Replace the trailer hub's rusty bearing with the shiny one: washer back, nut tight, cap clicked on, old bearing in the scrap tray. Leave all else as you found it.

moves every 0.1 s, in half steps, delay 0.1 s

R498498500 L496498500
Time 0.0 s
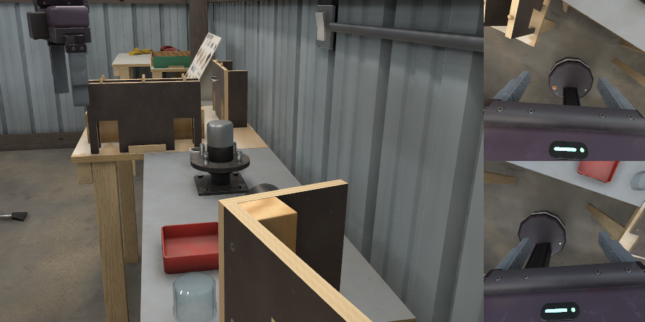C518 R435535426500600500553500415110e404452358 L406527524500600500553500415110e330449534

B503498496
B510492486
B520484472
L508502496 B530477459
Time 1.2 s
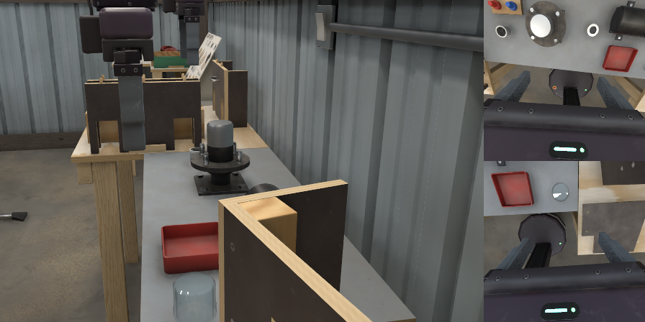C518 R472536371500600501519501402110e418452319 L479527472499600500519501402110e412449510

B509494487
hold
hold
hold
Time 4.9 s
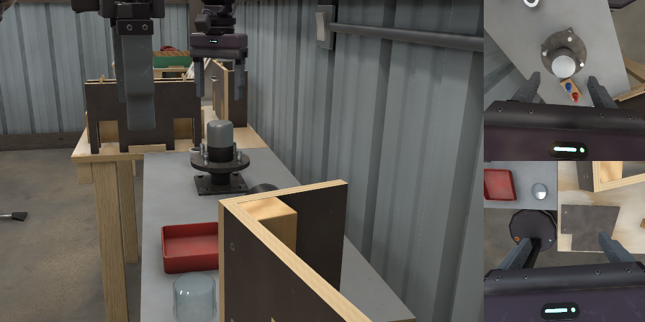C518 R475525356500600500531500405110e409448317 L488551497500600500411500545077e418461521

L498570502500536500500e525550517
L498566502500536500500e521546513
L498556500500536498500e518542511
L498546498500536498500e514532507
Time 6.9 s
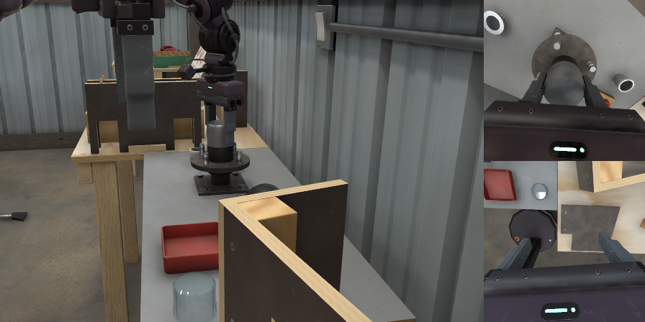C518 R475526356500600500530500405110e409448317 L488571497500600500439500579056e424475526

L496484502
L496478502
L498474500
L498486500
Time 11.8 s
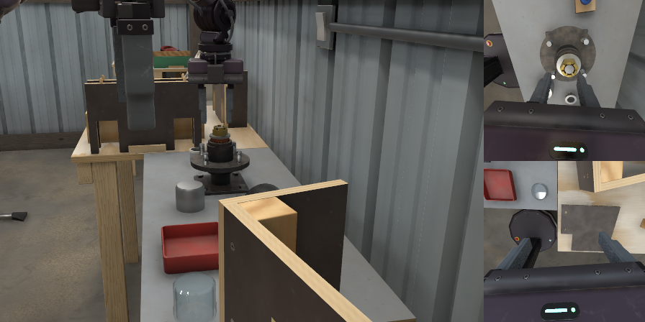C518 R475526356500600500531500405110e409448317 L487560496500600500600500506041e421468524

hold
L500502502
hold
hold
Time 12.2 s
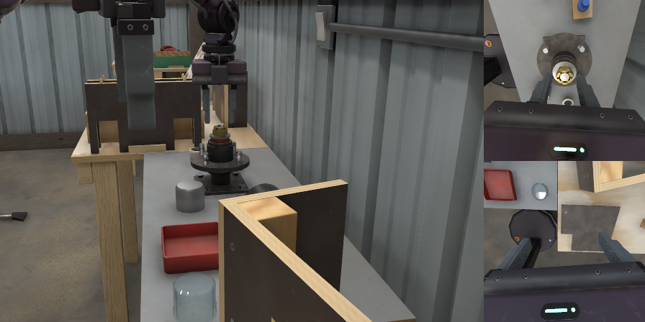C518 R475525356500600500531500405110e409448317 L488561498500600500600500506041e421468524

L496506500500516500500
L496516500500530500500e510510498
L498522500500534500500e512520502
L498522500500534500500e510516500
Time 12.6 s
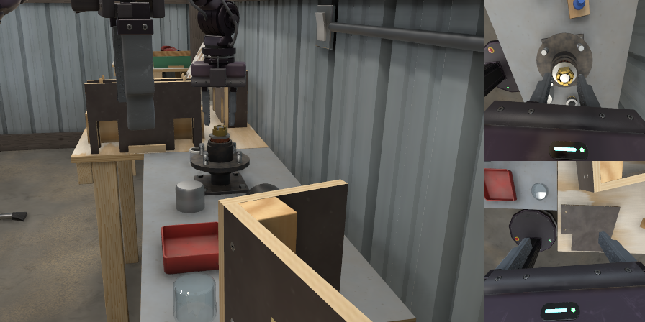C518 R475525356500600500531500405110e409448317 L488564497500600500600500492041e422470525

L498516500500536500500e508508496
L496508498500534500500
R496498500 L496504500500520500500
L498500500
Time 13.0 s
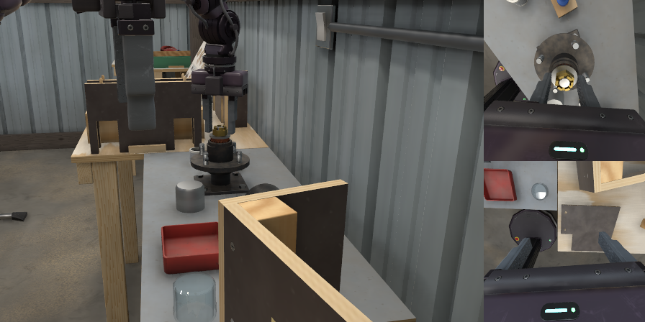C518 R475525356500600500531500405110e409448317 L488567497500600500594500467041e422471524

hold
L498498500500500500475
hold
hold
L498500500
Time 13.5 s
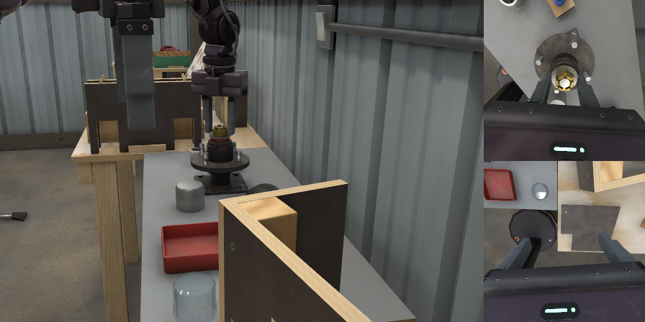C518 R475525356500600500531500405110e409448317 L488567497500600500594500466041e423471524

hold
hold
hold
hold
L496500500500454500500
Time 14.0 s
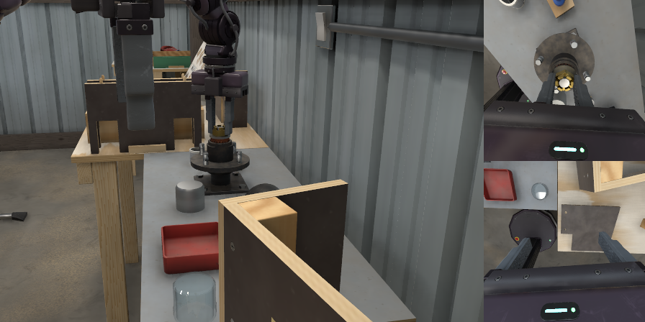C518 R475525356500600500531500405110e409448317 L488567497500600500594500466028e423471524

L496500500500406500500
L496500500500392500500
L496500500500390500500
L496500500500390500500
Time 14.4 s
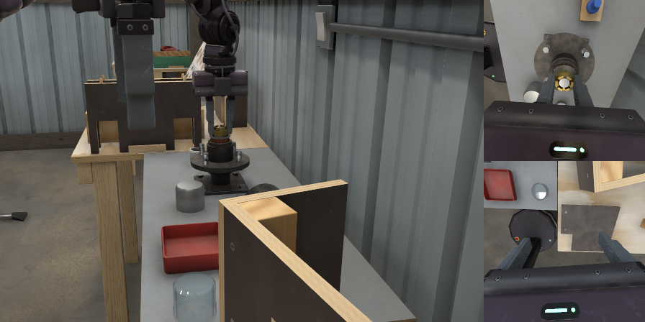C518 R475525356500600500531500405110e409448317 L488567497500600500591500541028e423476527

L496500500500390500500e504516504
L496500500500392500500
L496500500500392500500e506502496
L496500500500390500500
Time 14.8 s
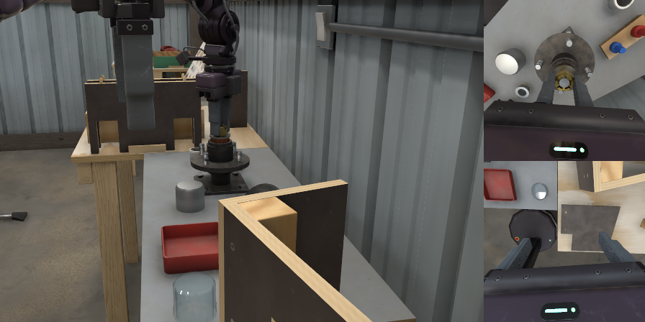C518 R475525356500600500531500405110e409448317 L488567497500600500531500595028e423478528

L496500500500390500500e506498494
L496500500500390500500
L496500500500392500500e506500494
L496500500500392500500e506498494
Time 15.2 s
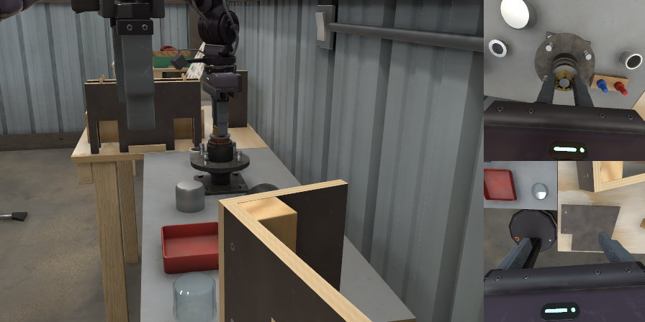C518 R475526356500600500531500405110e409448317 L488567497500600500451500587028e423478528

L496500500500390502500
L496500500500390502500e506500494
L496500500500392500500
L496500500500392500500e506498494
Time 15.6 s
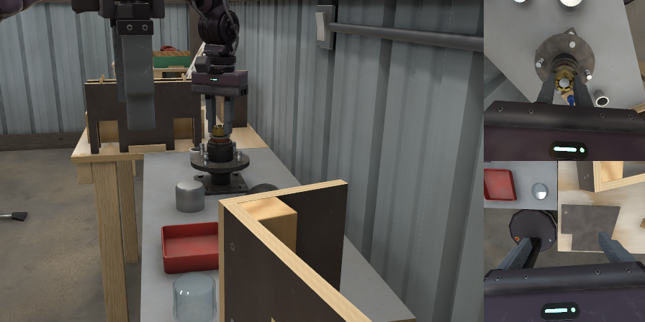C518 R475526356500600500531500405110e409448317 L488567497500600500402500522028e423478528

L496500500500390500500
L496500500500390500500e506502496
L496500500500390500500e504498494
L496500500500390500500e504506498
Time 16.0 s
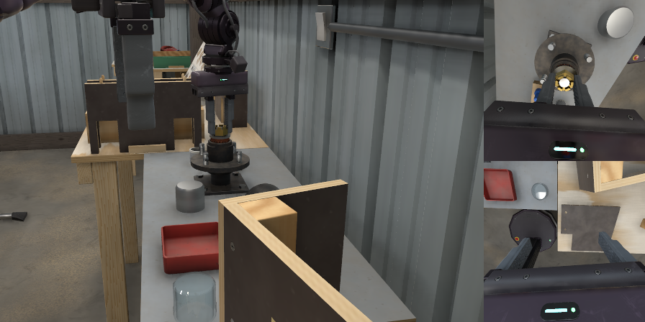C518 R475526356500600500531500405110e409448317 L488567497500600500418500442028e423478528

L496500500498390500500e504500496
L496500500498392500500
L496500500500392500500e506502496
L496500500500390500500
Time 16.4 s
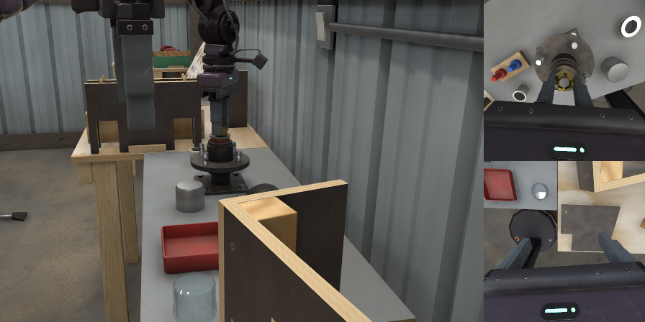C518 R475525356500600500531500405110e409448317 L488567497500600500487500401028e423478528

L496500500500394500511e502510502
L496500500500416500500
L496500500500442500500
L496500500500468500500
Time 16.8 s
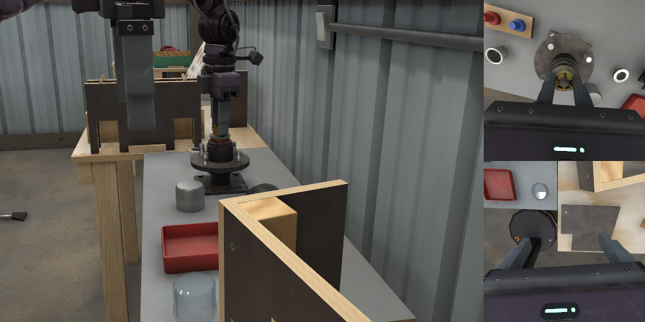C518 R475526356500600500531500405110e409448317 L488567497500600500549500413036e423480529

hold
hold
hold
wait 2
L498498500500546500500
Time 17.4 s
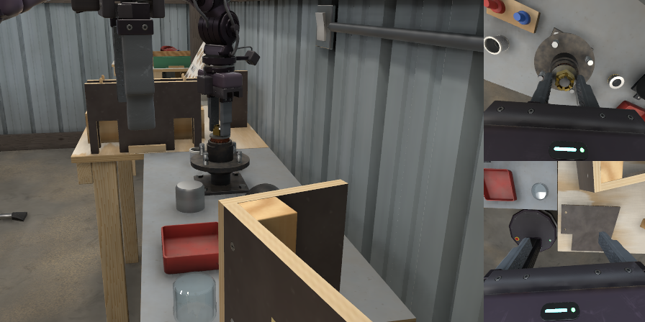C518 R475525356500600500531500405110e409448317 L488567497500600500553500415039e423480529

L498498500500592500500e502484492
L498498500498608500500
L498498502500610500500e502480488
L498498502500610500500
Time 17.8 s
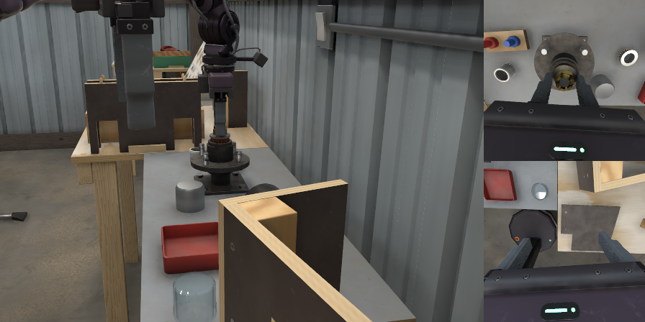C518 R475525356500600500530500405110e409448317 L488567497500600500490500400039e423477527

L498498500500608500500
L498500500500608500500e501478486
L496500500500610500500
L498498500500610500500e502494494
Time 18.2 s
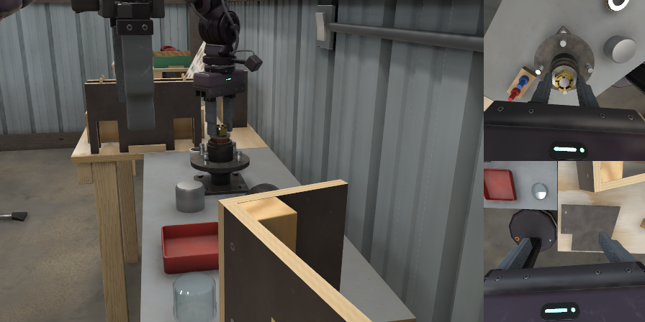C518 R475525356500600500531500405110e409448317 L488567497500600500420500440039e423472525

L498498500500608500500
L498498500500608500500e504504500
L498498500498610500500
L496500502498608500500e502504500
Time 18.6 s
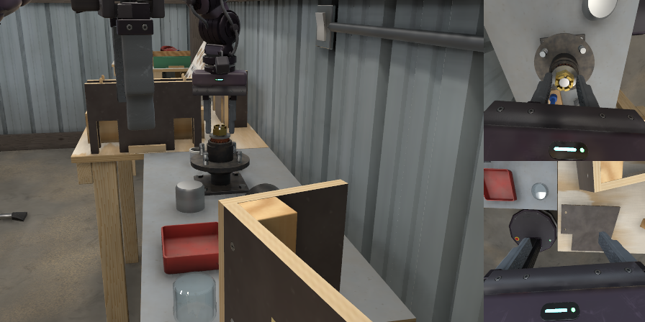C518 R475525356500600500530500405110e409448317 L488567497499600500402499520039e423472525

L498498502500608498500
L496498500500610498500e504502498
L498498498500610500500e506508500
L498500500500608500500
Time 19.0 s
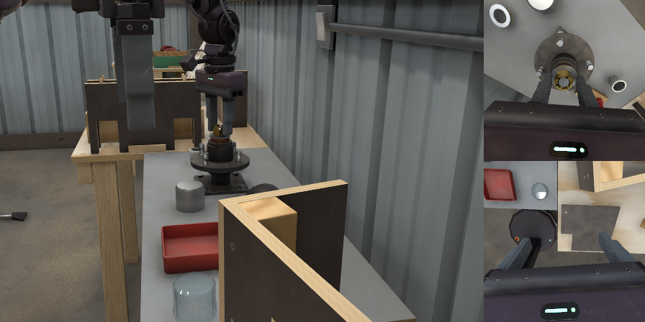C518 R475525356500600500531500405110e409448317 L488567497500600500449500586039e423472525

L498500502500608500500e504504498
L496498500500608500500
L498500500500610500500e504504498
L498498500500610498500
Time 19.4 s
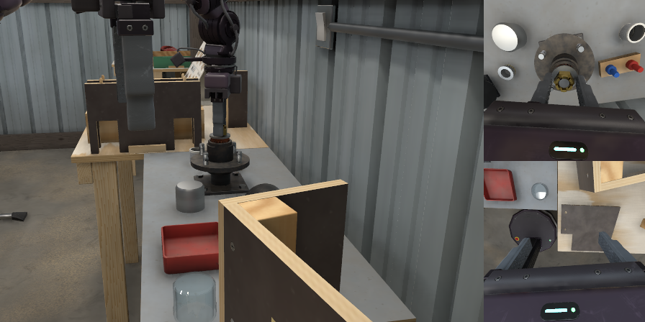C518 R475526356500600500531500405110e409448317 L488567497500600500529500596039e423472525

L498498502500608500500e502504500
L498498500500610500500
L498500500500608500477e504502496
L498498500500596500500
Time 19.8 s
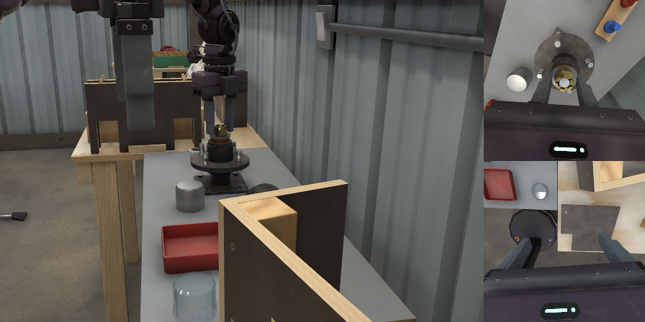C518 R475525356500600500531500405110e409448317 L488567497500600500590500543039e423472525

L496500502500578500500e504506500
L496498500500546500500
L496500500500516500500
L496498500
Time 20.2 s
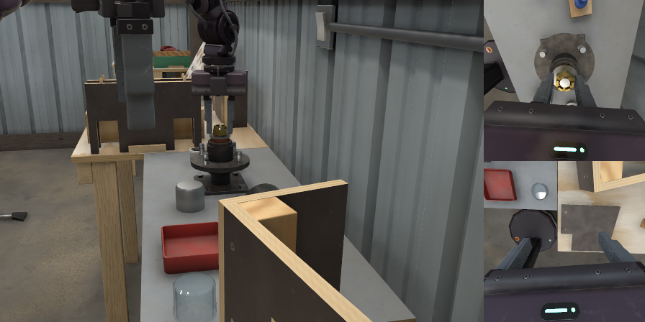C518 R475525356500600500531500405110e409448317 L488567497500600500600500497028e422472525

hold
hold
hold
L496498500500454500500
L496498500500406500500
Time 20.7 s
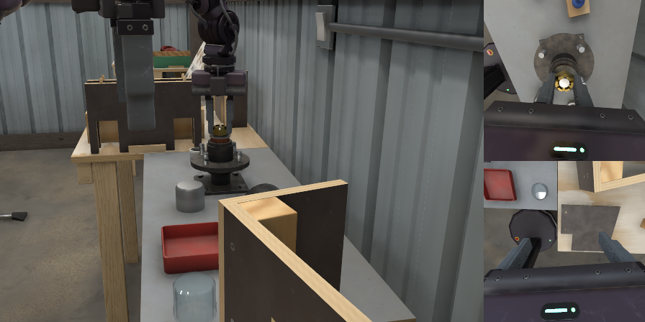C518 R475526356500600500531500405110e409448317 L488567497500600500600500501028e422473526

L496498500500390500500
L496498500500392500500
L496498500500392500500
L498498500500390500500e506506498
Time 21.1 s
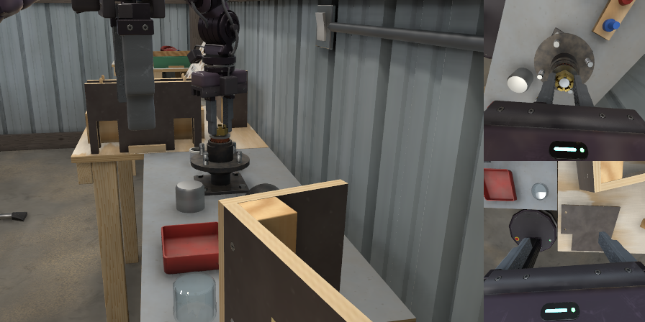C518 R475525356500600500531500405110e409448317 L488567497500600500568500574028e423478528

L498498500500390500500
L498498500500392500500e504500496
L498498500500392500500e504496494
L498498500500392500500e504502496
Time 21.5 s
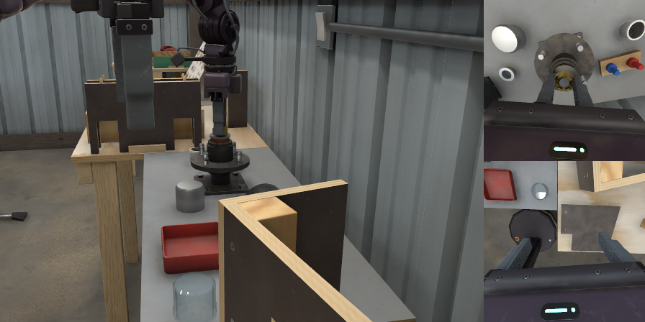C518 R475526356500600500531500405110e409448317 L488567497500600500491500600028e423478528

L498498500500390500500e504500496
L496498502500390500500
L496498502500392500500e502496496
L496498502500390500500
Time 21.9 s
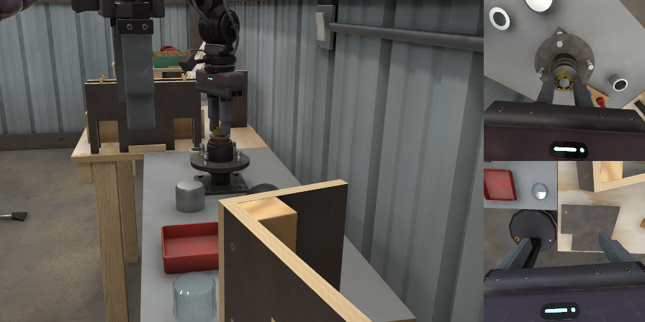C518 R475525356500600500530500405110e409448317 L488567497500600500420500560028e423478528

L496498502500390500500e504500496
L496498502500390500500e504498496
L496498502500392500500e504502498
L496498502500392500500e504500496
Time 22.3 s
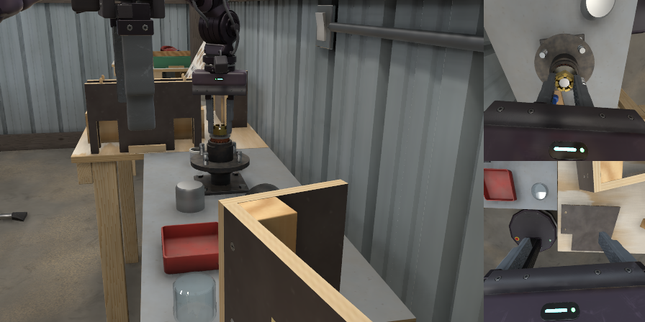C518 R475525356500600500530500405110e409448317 L488567497500600500402500481028e423478528

L496498502500390500500
L496498502500390500500e504500496
L496498502500392500500
L496498502500392500500e506498494
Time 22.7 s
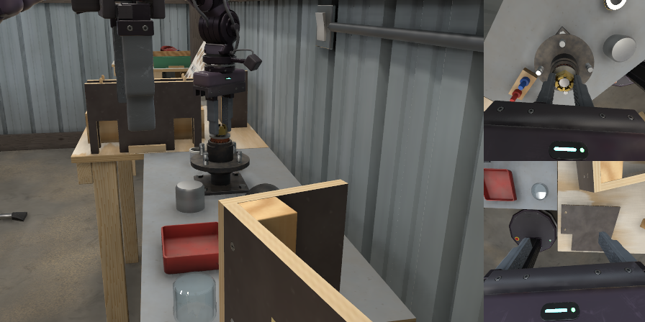C518 R475526356500600500531500405110e409448317 L488567497500600500448500415028e423478528

L496498502500390500500e504496494
L496498500500392500511
L496498500500402500500
L496498500500420500500e506510500
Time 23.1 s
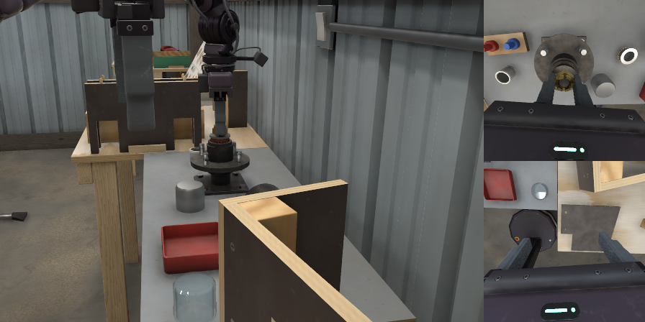C518 R475526356500600500531500405110e409448317 L488567497500600500527500404028e423480529

L496498500500454500500
L498500500500484500500
L498500500
hold
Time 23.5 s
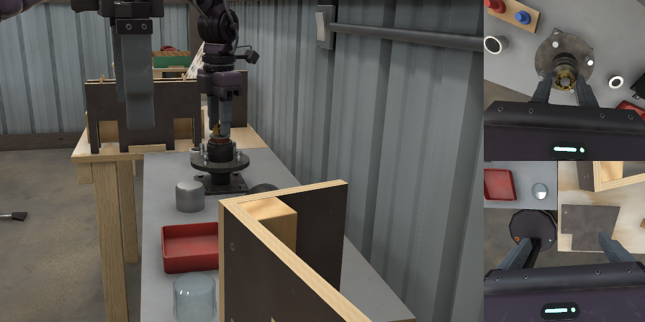C518 R475525356500600500531500405110e409448317 L488567497500600500554500416039e423480529

hold
hold
L498498500500548500500
L498498500500594500500
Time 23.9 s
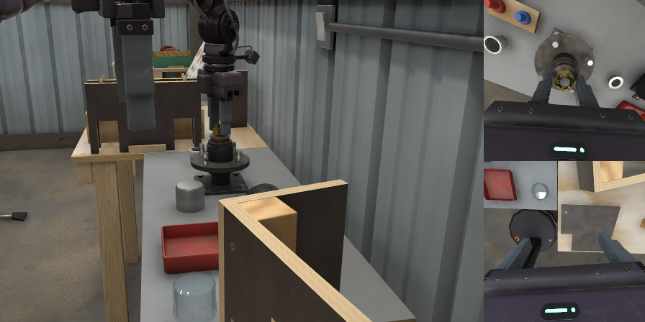C518 R475525356500600500531500405110e409448317 L488567497500600500541500409039e423480529

L498498500500608500500e502480488
L496500500500608500500
L498498500500608500500
L498498500500608500500e503480486
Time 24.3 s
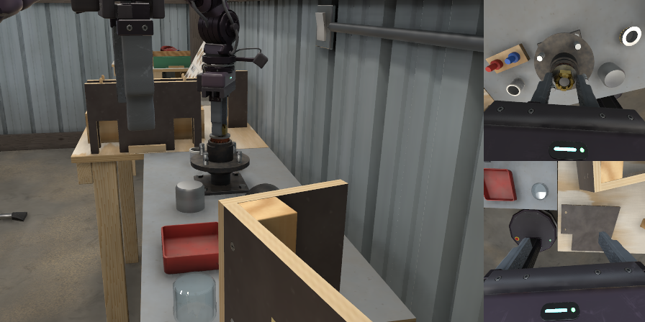C518 R475525356500600500531500405110e409448317 L488567497500600500461500408039e423476527

L498498500500610500500
L498500500500610500500
L498500500500608500500
L498498502500608500500e502494494
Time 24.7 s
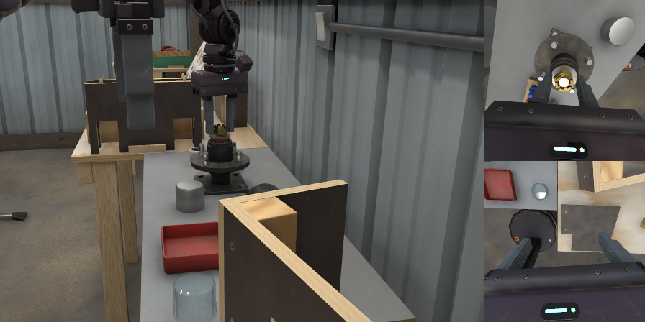C518 R475525356500600500531500405110e409448317 L488567497500600500406500467039e423472525

L496498500500610500500e502504502
L496498500500610500500
L498500500500608500500e504502498
L498498500500608500500
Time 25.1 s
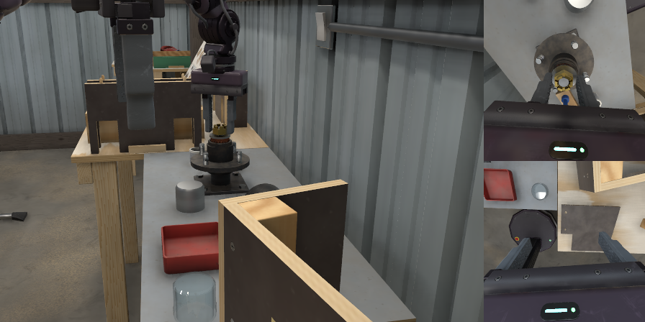C518 R475525356500600500531500405110e409448317 L488567497500600500412500548039e423472525

L498500502498610500500e502504500
L498498500498610500500e502506500
L496500500500608500500e504508500
L498498500500608498500
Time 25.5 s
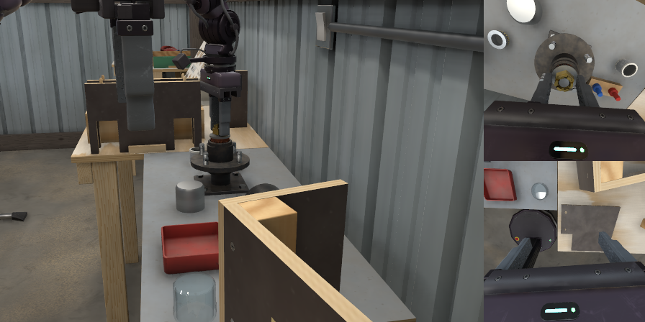C518 R475526356500600500531500405110e409448317 L488567497500600500477500597039e423472525

L498498500500610500500e504502498
L498498500500610500500
L498500502500608500500e504504498
L498498500500608500500
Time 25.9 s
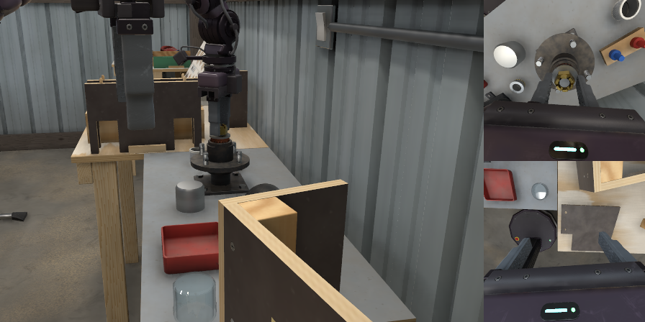C518 R475526356500600500531500405110e409448317 L488567497500600500556500583039e423472525

L496498500500608500500e504504498
L498498500500610500500
L496500502500610500500e504504500
L498498500500604500477
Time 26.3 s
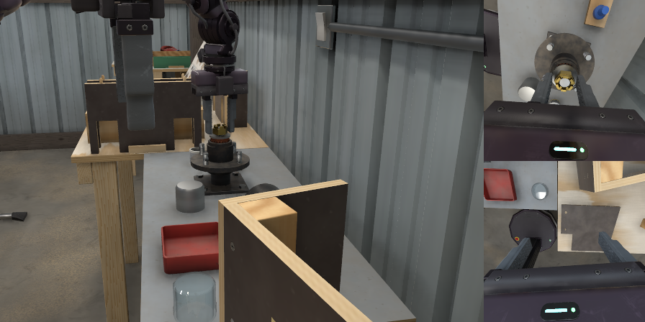C518 R475525356500600500531500405110e409448317 L488567497500600501599500514039e422472525

L498500500500572500500
L498498500500536500500
L496498500498514500500
hold
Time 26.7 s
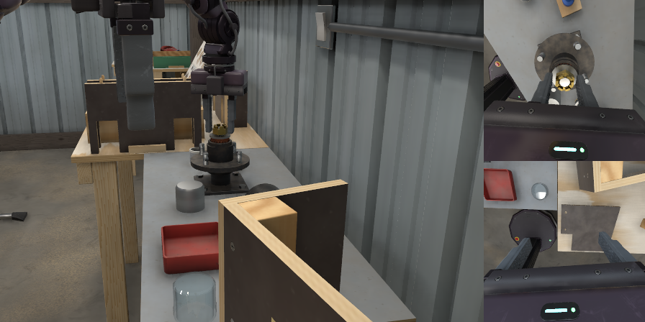C518 R475526356500600500530500405110e409448317 L488567497500600500597500478028e422471524

hold
hold
hold
L496500502500452500500
L496500502500406500500
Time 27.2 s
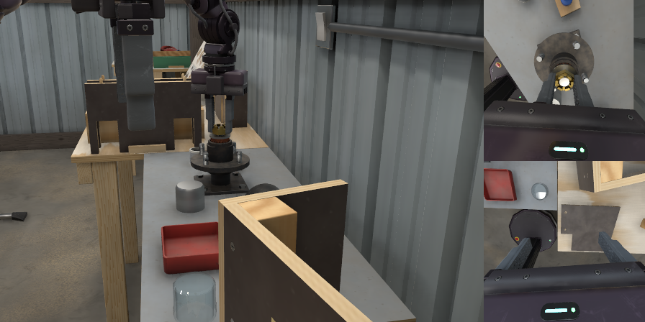C518 R475526356500600500530500405110e409448317 L488567497500600500600500492028e422471525

L496500502500392500500
L496500502500392500500
L496500502500390500500
L496500502500390500500
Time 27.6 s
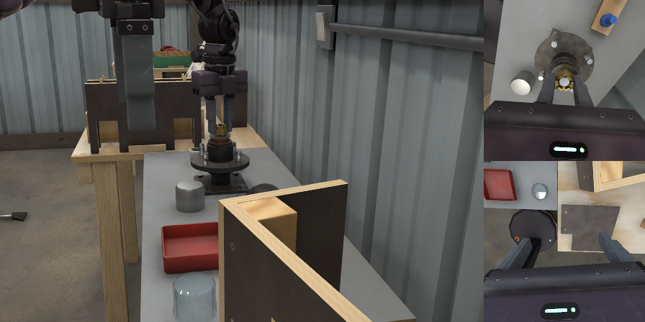C518 R475526356500600500530500405110e409448317 L488567497500600500573500568028e423477528

L496500502500392500500e504506498
L496500502500390500500e504496494
L496500500500390500500
L496500500500392500500e504500496
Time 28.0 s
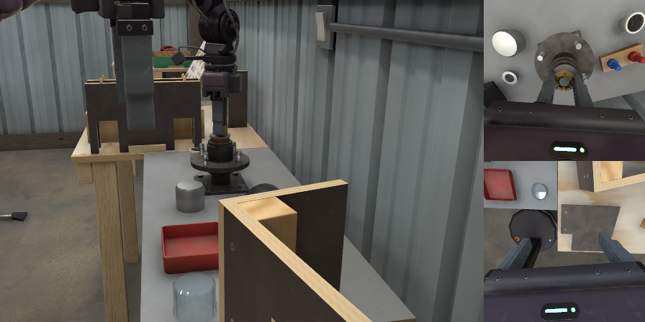C518 R475525356500600500531500405110e409448317 L488566497500600500498500600028e423478528

L496500500500392500500
L496500500500390500500e504496494
L496500500500390500500
L496500500500392500500e504500496
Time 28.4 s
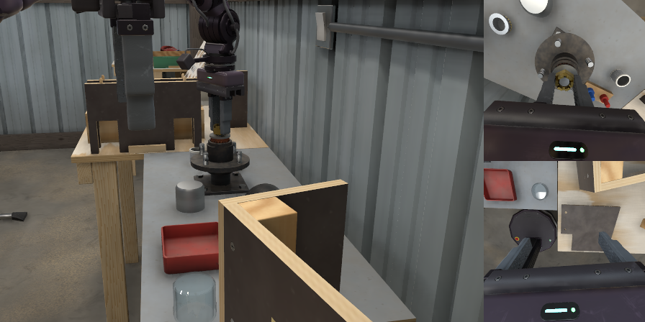C518 R475526356500600500531500405110e409448317 L488566497500600500425500566028e423478528

L496500500500392500500e504498496
L496500500500392500500
L496500500500390500500e504502496
L496500500500390500500
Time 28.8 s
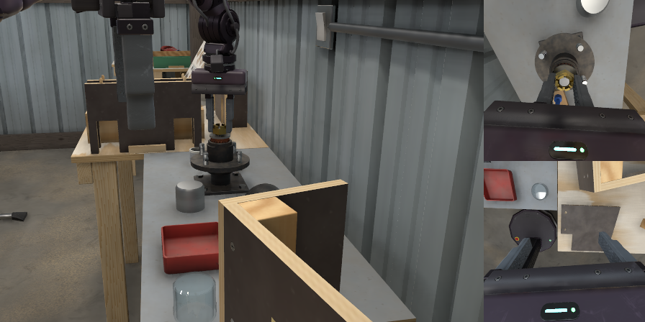C518 R475526356500600500531500405110e409448317 L488566497500600500401500489028e423478528

L496500500500392500500e506498494
L496500500500392500500
L496500500500390500500e506498494
L496500500500390500500e504496494
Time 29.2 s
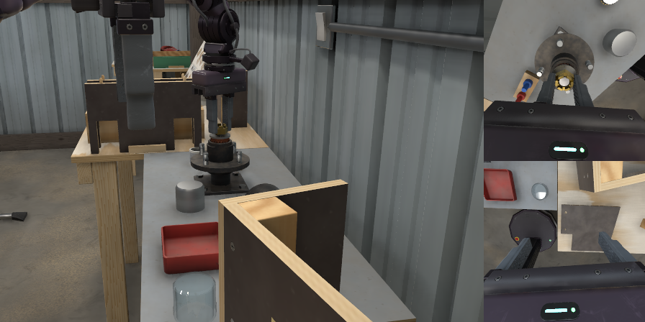C518 R475525356500600500531500405110e409448317 L488566497500600500442500419028e423477528

L496500500500392500500e506504496
L496500500500392500500e506502496
L498500500500390500500
L498500500500396500511e506514500
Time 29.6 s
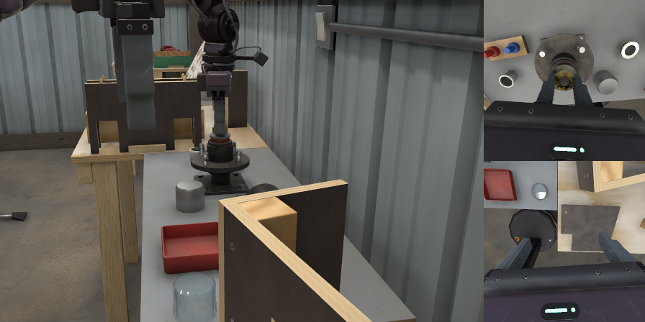C518 R475525356500600500531500405110e409448317 L488566497500600500521500402028e423478528

L498500500500430500500
L496500502500466500500
L496500502500486500500
hold
